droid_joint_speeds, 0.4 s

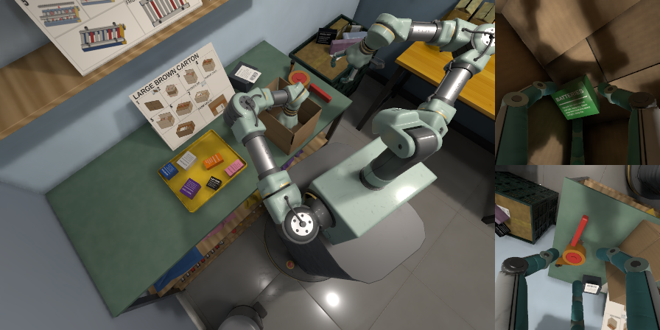R joints 141 66 -124 123 -112 95 114, 441 -344 1049, 35 0 -94, 0 100 0, 65, tips 0 -40 147, 35 20 147, -35 20 146. L joints 103 -4 -115 93 -102 93 -18, 416 -32 853, -4 24 -97, 17 -96 -24, 71, tips 0 43 147, 38 -22 147, -37 -22 146. Torso joints 306. Base. Camera 9 359 1782, 36 -18 -91, -54 -84 -5

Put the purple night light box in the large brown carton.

[0.00, 0.00, 0.00, 0.00, 0.00, 0.00, 0.00, 0.54, 0.000, 0.000, 0.000, 0.000, 0.000, 0.000, 0.000, 0.000, 0.000, 0.34, 0.05, 0.17, 0.02, 0.22, 0.24, -0.21, 0.44, 0.000, 0.009, 0.000, 0.008, -0.006, 0.000, -0.010, -0.004, 0.000, 0.000, 0.000, 0.000, 0.000]
